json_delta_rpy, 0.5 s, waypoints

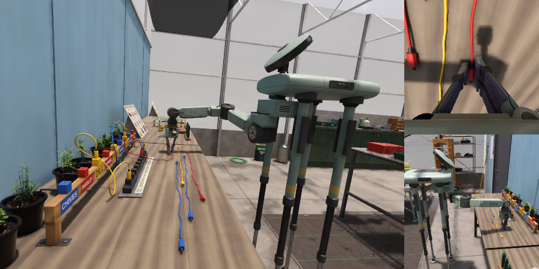R 695 -318 839, 1 -2 -100, 97 23 0, 12. Base. Camera 682 1023 1174, -14 -98 -16, -99 13 8

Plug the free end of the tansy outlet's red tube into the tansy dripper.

{"arm": {"position": {"x": 34.5, "y": -2.6, "z": 157.0}, "rotation": {"roll": 24.0, "pitch": 5.5, "yaw": -15.4}, "grip": 0.00}, "base": {"forward": 0.0, "left": 0.1, "turn_left": 0.0}}
